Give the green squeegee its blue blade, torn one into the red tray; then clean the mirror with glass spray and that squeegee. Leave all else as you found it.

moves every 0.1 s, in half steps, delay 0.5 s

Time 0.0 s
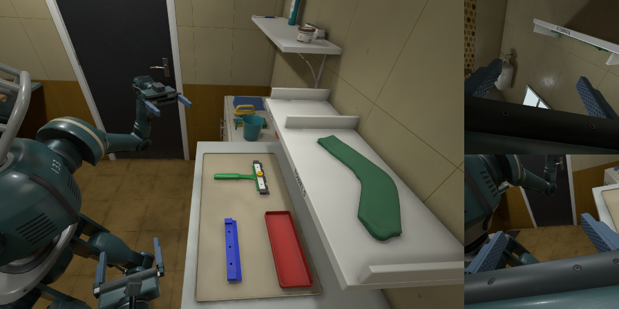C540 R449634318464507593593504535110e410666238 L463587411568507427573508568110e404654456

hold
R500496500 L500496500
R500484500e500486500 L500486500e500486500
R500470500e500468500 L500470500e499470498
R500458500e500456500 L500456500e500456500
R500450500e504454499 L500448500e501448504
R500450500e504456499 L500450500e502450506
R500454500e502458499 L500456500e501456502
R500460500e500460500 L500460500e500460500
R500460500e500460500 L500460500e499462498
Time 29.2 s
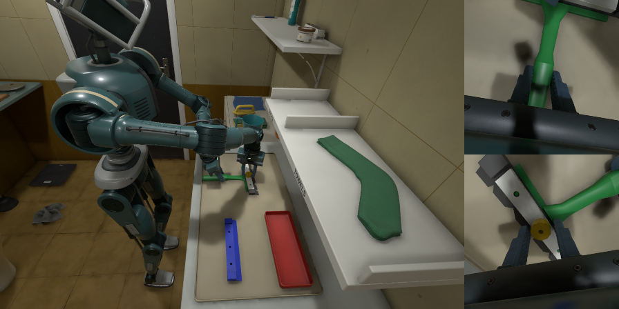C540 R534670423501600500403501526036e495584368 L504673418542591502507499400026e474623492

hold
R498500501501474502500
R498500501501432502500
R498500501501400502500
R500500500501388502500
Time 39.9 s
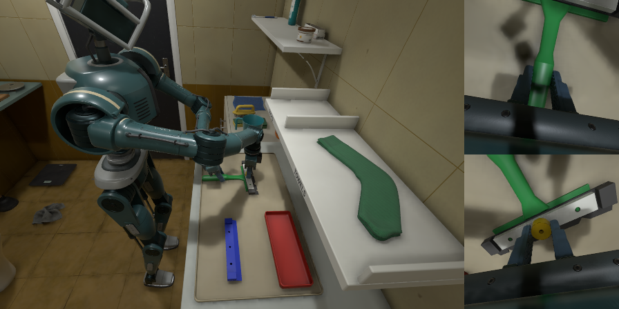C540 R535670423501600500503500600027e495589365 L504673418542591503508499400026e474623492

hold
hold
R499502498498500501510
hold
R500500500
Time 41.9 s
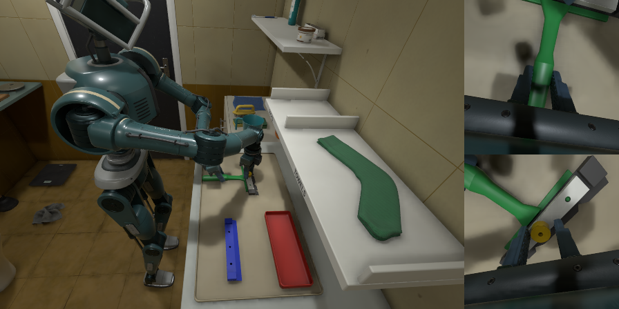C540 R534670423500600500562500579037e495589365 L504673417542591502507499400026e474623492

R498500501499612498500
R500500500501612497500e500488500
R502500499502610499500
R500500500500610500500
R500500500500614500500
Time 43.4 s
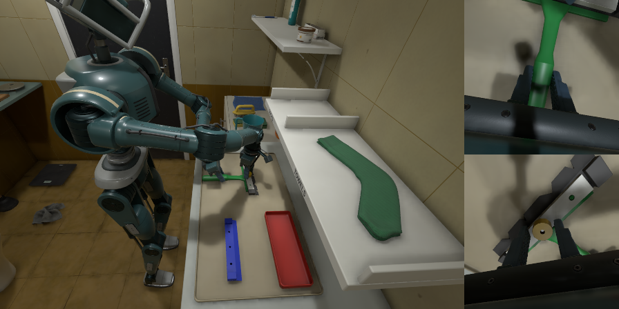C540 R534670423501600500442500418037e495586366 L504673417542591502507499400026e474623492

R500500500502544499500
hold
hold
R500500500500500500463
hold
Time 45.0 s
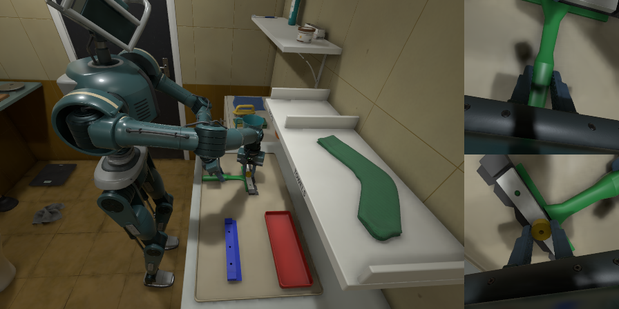C540 R534670423501600500402501520026e495585367 L504673418542591502507499400026e474624492

R500500500500388500500e501498502
R501500502498388501500
R501500502498388501500
R500500500498388501500
R500500500499388503500
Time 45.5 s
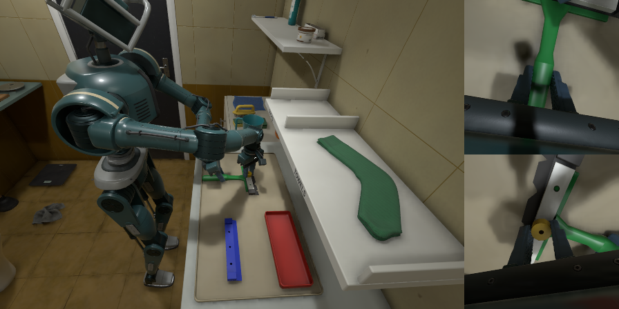C540 R534670423501600500428501430026e495586366 L504673418542591502507499400026e474624492

R501500502498388501500
R501500502498386501500
R501500502498386501500
R501500502500388500500
R499500503500388500500
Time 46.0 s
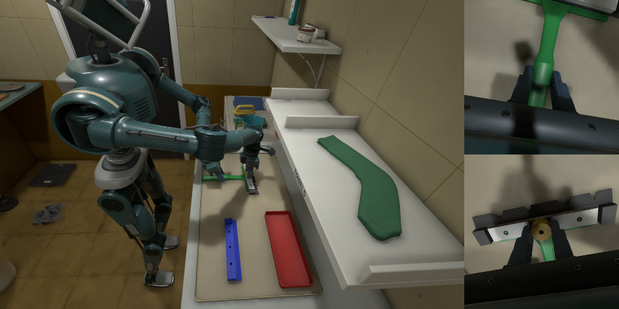C540 R534670423501600500523500403026e495587366 L504673418542591503508499400026e474623492

R499500503500388500500
R499500503500388500500
R499500503500388500500
R499500503500386500500
R498500501498388501500
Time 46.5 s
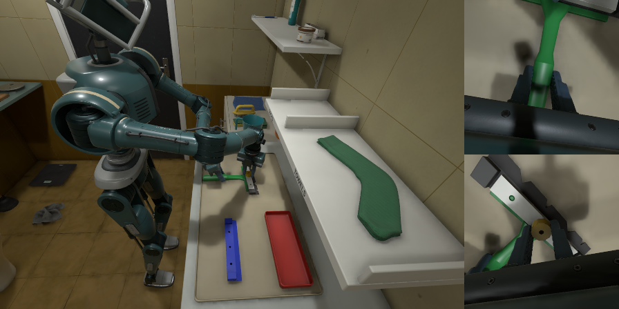C540 R534670423500600500595500469026e495588365 L504673418542591503508499400026e474623492

R498500501498388501500
R498500501498388501500e502498506
R498500501499388503500
R498500501499388503500
R498500501498388501500
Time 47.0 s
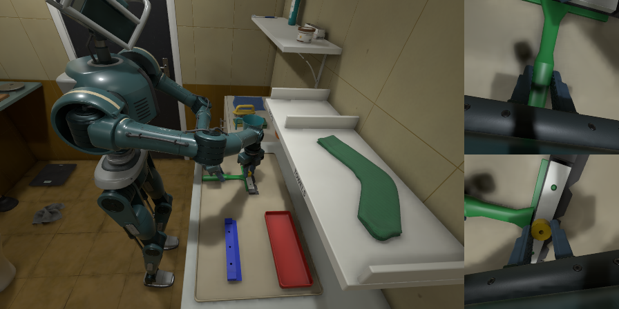C540 R535670423501600500575499566026e495589365 L504673418542591503508499400026e474623492

R497500499498388501500
R497500499498414501500
R499500498498458501500
R500500500498488501500
hold
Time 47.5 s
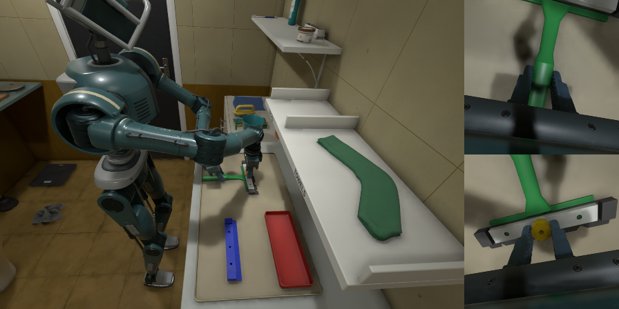C540 R535670423501600501482500598026e495589365 L504673418542591503508499400026e474623492

hold
R500500500498500501510
hold
hold
hold
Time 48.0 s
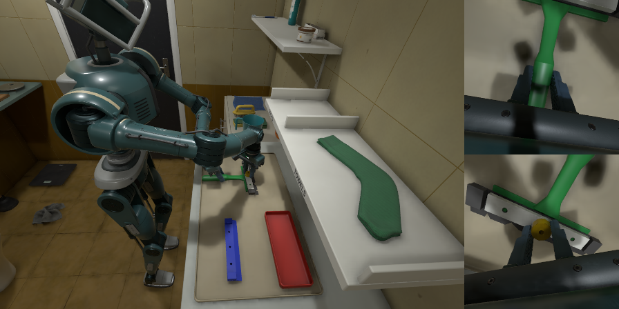C540 R534670423501600501429500571026e495590365 L504673418542591503508499400026e474623492

R499500498500526500500
R500500500500568500500
R500500500499600498500e501492502
R500502500499610498500
R500500500502610499500
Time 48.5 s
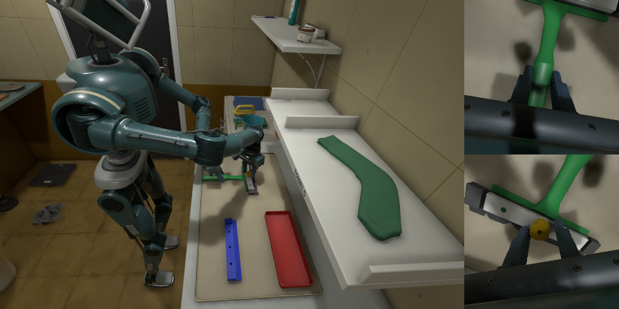C540 R534670423500600500429500571036e495590365 L504673417542591502507499400026e474623492

R500500500502610499500
R500500500500610500500
R500500500500610500500
R500500500500612500500
R500500500500610500500
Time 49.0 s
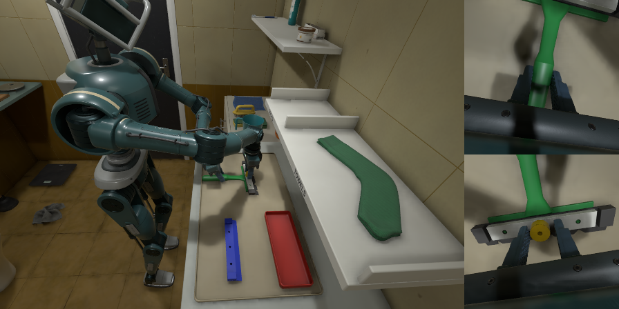C540 R534670423501600500495500600036e495589366 L504673418542591502507499400026e474623492

R500500500499610498500e501492504
R500500500499610498500
R500500500502612499500
R500500500502612499500
R500500500500610500500
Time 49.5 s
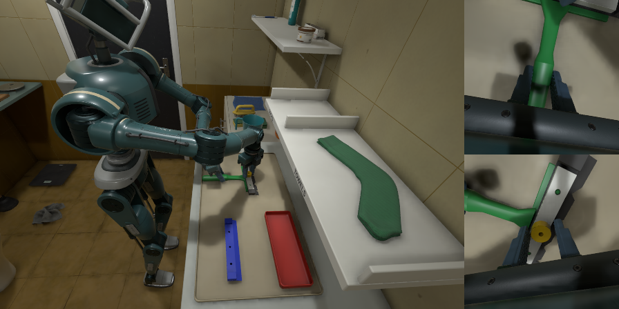C540 R534670423500600500582500557036e495589365 L504673418542591502507499400026e474623492

R500500500499610498500
R500500500499610498500
R500500500500612500500
R500500500500612500500e499492503
R500500500500612500500
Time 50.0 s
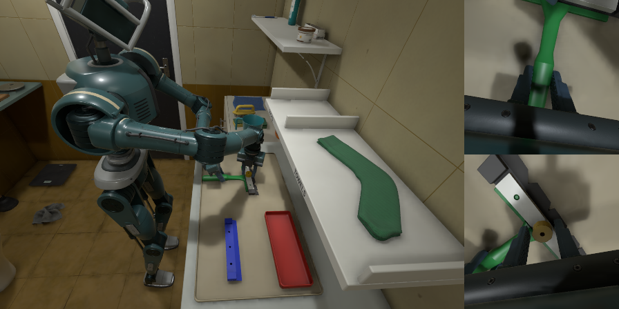C540 R534670423500600500592500460036e495588366 L504673418542591502507499400026e474623492

R500500500499610498500
R500502500499610498500
R500500500502610499500
R500500500502610499500e500490500
R500500500500610500500
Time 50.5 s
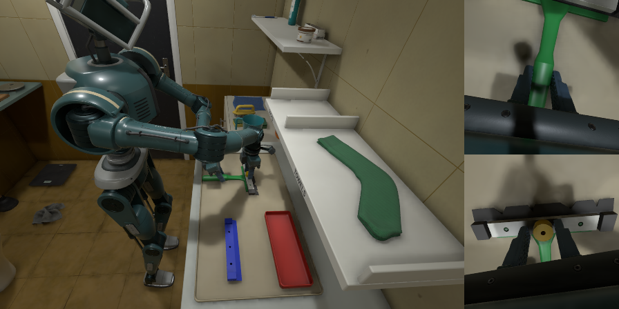C540 R534670423500600500514500401036e495587366 L504673418542591502507499400026e474623492

R500500500500610500500
R499500498500586500500
R500500500500544500500
R500500500
hold
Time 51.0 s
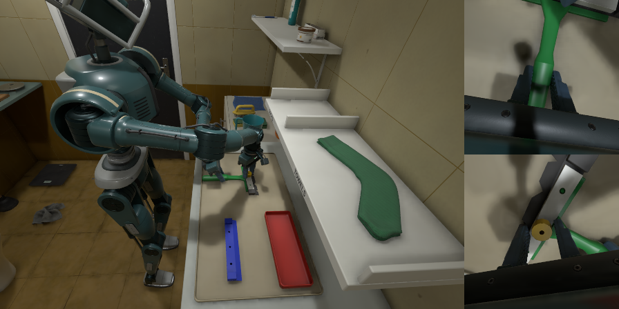C540 R534670423501600500423501436036e495586366 L504673417542591502507499400026e474623492

R500500500500498500463
hold
hold
hold
hold
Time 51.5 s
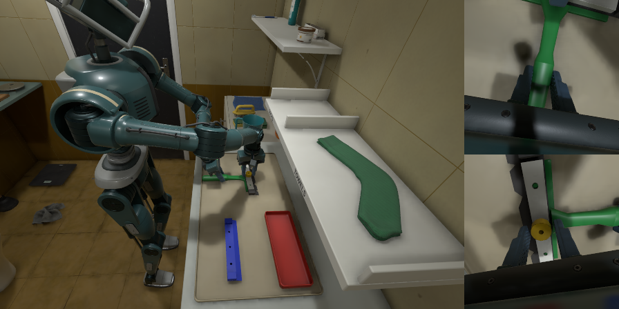C540 R534670423500600500402500481036e495585367 L504673417542591502507499400026e474623492

hold
R500500500500476500500
R500500500500432500500
R500500500500398500500
R500500500500388500500
R502500499498386501500
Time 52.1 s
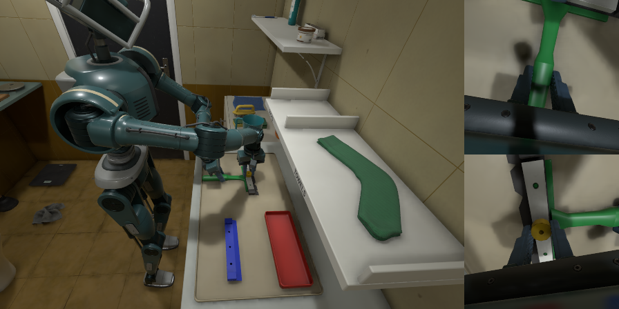C540 R534670423500600500402501480027e495585367 L504673417542591502507499400026e474623492

R503500501498388501500
R503500501498386501500
R503500501498386501500
R501500502498386501500
R501500502498386501500
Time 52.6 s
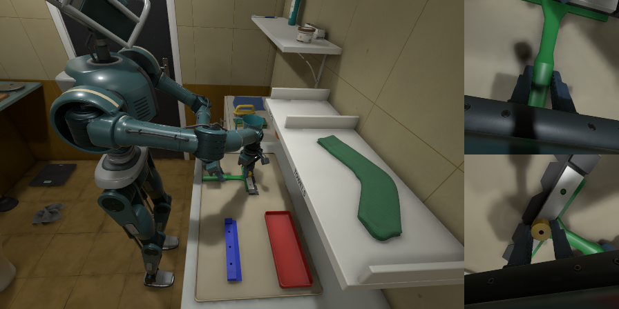C540 R534670423501600500441501420027e495586366 L504673418542591502507499400026e474623492

R501500502498388501500
R501500502500388500500
R501500502500386500500
R501500502498386501500
R499500503498388501500
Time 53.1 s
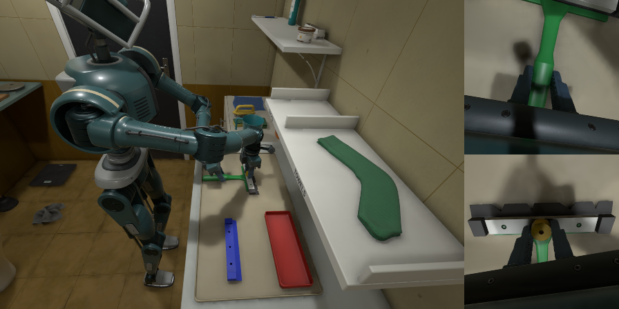C540 R534670423501600500540500408027e495587366 L505673418542591502508499400026e474623492

R499500503501388502500
R499498503501412502500
R499496503500454500500
R499492503
R499490503
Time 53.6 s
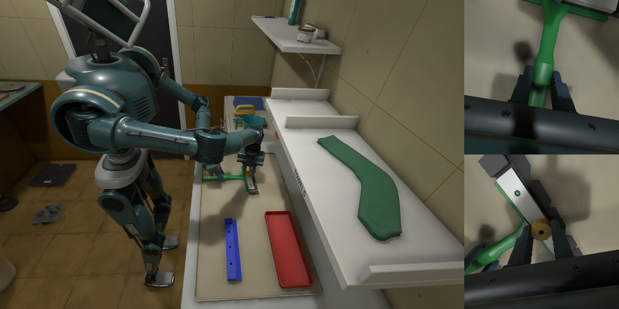C540 R534670423501600499599499487027e495588366 L504673418542591503508499400026e474623492

R498492501
hold
hold
hold
R500484500
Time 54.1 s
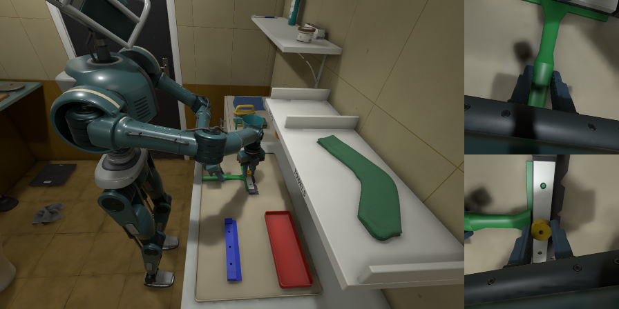C540 R534669423501600499593499537027e495588365 L504673418542591503508499400026e474623492

R500472496
R502474478
R503486456
R505494434
R507500416
R508502407
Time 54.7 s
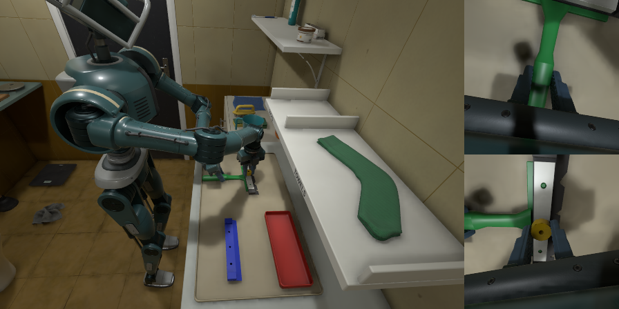C540 R534668423501600500593499537027e495587365 L504673418542591502508499400026e474623492

R509502403
R510506400
R509514409
R506536436
R503554469499498498500
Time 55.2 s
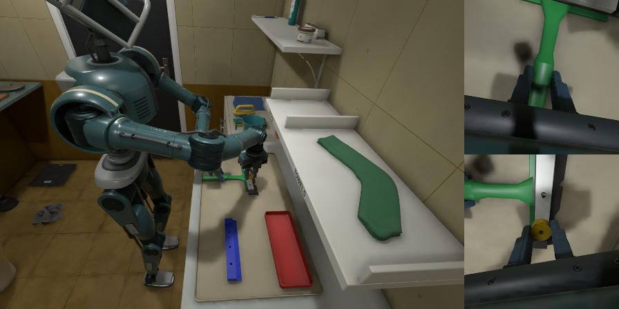C540 R535664410501600500593499537027e493584353 L504673417542591502507499400026e474623492

R500550489
R499534498
R500518500
hold
hold
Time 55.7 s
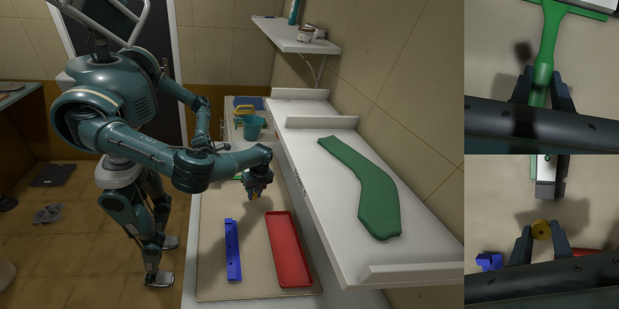C540 R537668387501600500593499537027e488585337 L504673417542591502507499400026e474623492

R501500502500500500511
hold
hold
hold
R499490498
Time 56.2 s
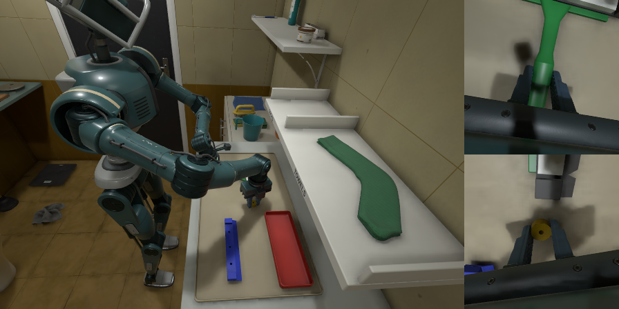C540 R537675385502600499593499537027e488589338 L504673417542591502507499400026e474622492

R499472498
R500452506501502502500
R498436518503504501500e500464494
R495442538510508503500e503468501
R493466567519516506500
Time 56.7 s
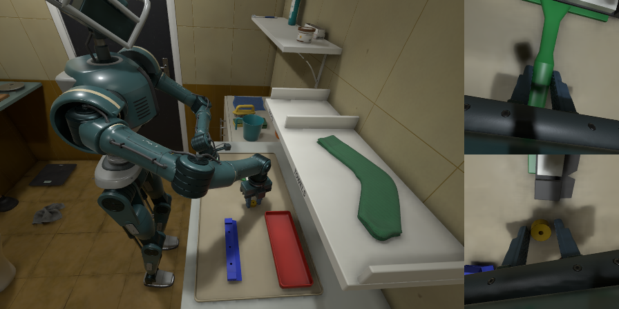C540 R537675385502600499593499538038e488589338 L504673417542591502507499400026e474623492

R492488588524520508500
R491498597524522508500
R491502597524522506500
R492506593524520506500
R492520582521516505500
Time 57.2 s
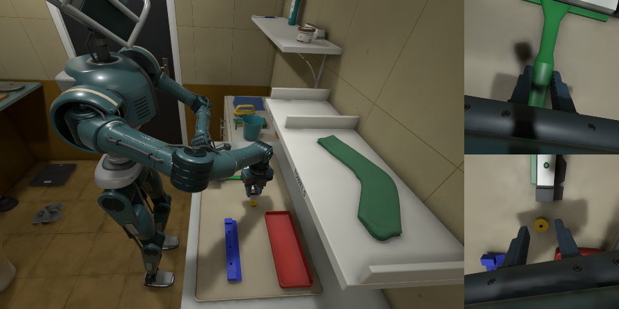C540 R536662391500600504594498533038e488583337 L504673417542591502507499400026e474622492

R496540559514510503500
R496548536
R499540520502502499500
R500526511
hold
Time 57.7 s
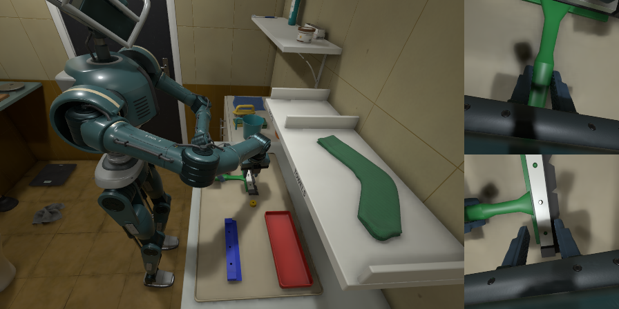C540 R535663416497596527599499514038e491587345 L504673417542591502507499400026e474622492

hold
R501504497500502500500
R502504495500502500462
hold
hold
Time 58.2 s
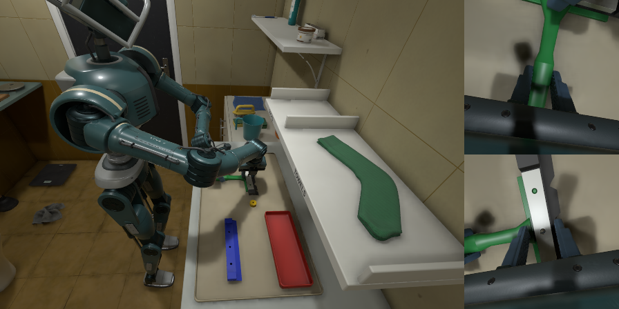C540 R534672423497595530599500511038e491594352 L504673418542591502507499400026e474622492

R501502497
hold
hold
R500500500
R499486498
R499470498
